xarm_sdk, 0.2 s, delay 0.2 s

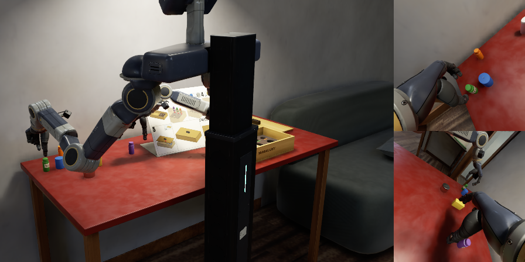R 422 -81 879, 11 20 -97, 48 85 23, 96, tips 15 -12 123, 24 106 124, 7 107 126, -10 40 66, -21 39 60. L 646 203 854, 6 -2 -100, -92 39 -6, 53, tips 15 -13 124, 23 -81 125, 6 -81 125, -10 -40 66, -22 -39 59. Base. Camera -762 1111 1452, 55 -78 -31, -82 -58 0
right.set_servo_cartesian([422.1, -81.2, 878.8, 166.7, 0.1, 150.6])
right.set_gripper_position(850)
right.move_thumb(14.8, -11.9, 122.8)
right.move_index(23.6, 105.7, 124.2)
right.move_middle(6.6, 106.5, 125.6)
right.move_ring(-9.8, 40.3, 66.2)
right.move_little(-21.3, 39.0, 59.9)
left.set_servo_cartesian([646.2, 203.3, 854.1, -176.7, 0.4, -112.9])
left.set_gripper_position(472)
left.move_thumb(15.2, -12.7, 124.3)
left.move_index(23.4, -81.0, 125.4)
left.move_middle(6.0, -81.1, 125.0)
left.move_ring(-9.7, -40.3, 66.1)
left.move_little(-21.5, -38.5, 59.3)
base.move(0.0, 0.0, 0.0)

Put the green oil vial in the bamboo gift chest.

right.set_servo_cartesian([421.9, -81.2, 878.9, 166.7, 0.1, 150.6])
right.move_thumb(14.8, -12.0, 122.8)
right.move_index(23.7, 105.7, 124.2)
right.move_middle(6.7, 106.5, 125.6)
right.move_ring(-9.8, 40.3, 66.7)
right.move_little(-20.8, 39.2, 60.6)
left.set_servo_cartesian([646.9, 201.8, 841.5, -176.7, 0.4, -112.9])
left.set_gripper_position(403)
left.move_thumb(15.2, -17.7, 124.3)
left.move_index(23.4, -75.9, 125.5)
left.move_middle(6.0, -76.1, 125.0)
left.move_ring(-9.8, -40.5, 66.1)
left.move_little(-21.4, -38.5, 59.3)
